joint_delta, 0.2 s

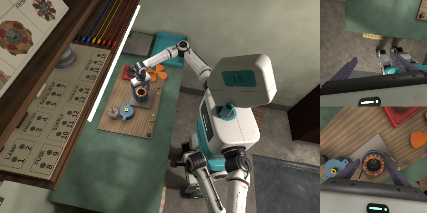R joints 103 65 -111 92 -85 80 -94, 470 -406 929, 0 0 -100, -87 -50 0, 106. L joints 114 67 -83 138 118 -101 75, 272 240 1080, 0 0 -100, 0 -100 0, 128. Torso joints 387. Base. Camera 484 462 2103, -10 -53 -84, -99 9 6

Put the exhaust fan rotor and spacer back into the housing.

R508502505504503512502500 B500500500
